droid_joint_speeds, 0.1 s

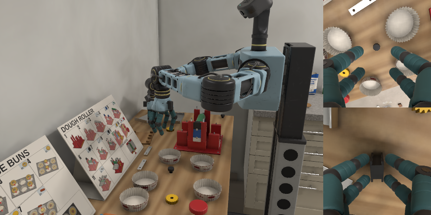R joints 79 21 -99 55 88 -74 -68, 587 -159 33, 0 0 -100, -24 97 0, 21, tips 19 -18 131, 19 19 131, -19 18 131, -19 -19 131. L joints 95 72 -93 121 92 -91 112, 406 280 185, 0 0 -100, -45 -89 0, 38, tips 19 27 131, 19 -27 131, -19 -27 131, -19 28 131. Torso joints 705. Base. Camera 135 1253 612, 26 -91 -32, -96 -27 -2

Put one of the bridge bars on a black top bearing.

[0.00, 0.00, 0.00, -0.01, 0.00, 0.00, 0.00, 0.89, 0.000, 0.025, 0.000, 0.000, -0.031, 0.000, 0.000, -0.027, 0.000, 0.000, 0.030, 0.000, -0.29, -0.41, -0.10, -0.62, -0.21, 0.29, -1.67, 0.74, 0.000, -0.034, 0.000, 0.000, 0.029, 0.000, 0.000, 0.029, 0.001, 0.000, -0.023, 0.000, 0.000, 0.000, 0.000, 0.00]
